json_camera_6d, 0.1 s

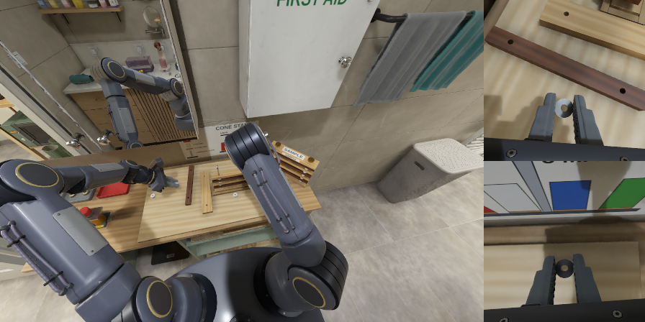R 0 -33 911, -11 27 96, 97 -20 17, 18. L -326 111 794, 51 33 79, 46 68 -57, 18. Base. Camera 743, 0 -65 -76
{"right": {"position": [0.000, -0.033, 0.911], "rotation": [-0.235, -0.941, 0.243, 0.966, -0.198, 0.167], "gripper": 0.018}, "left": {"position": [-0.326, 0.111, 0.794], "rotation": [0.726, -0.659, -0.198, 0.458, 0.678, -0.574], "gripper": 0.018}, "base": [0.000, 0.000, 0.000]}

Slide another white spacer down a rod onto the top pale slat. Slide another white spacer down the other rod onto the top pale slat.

{"right": {"position": [-0.006, -0.032, 0.861], "rotation": [-0.341, -0.914, 0.221, 0.927, -0.288, 0.241], "gripper": 0.011}, "left": {"position": [-0.288, 0.094, 0.765], "rotation": [0.726, -0.659, -0.198, 0.458, 0.678, -0.575], "gripper": 0.010}, "base": [0.000, 0.000, 0.000]}
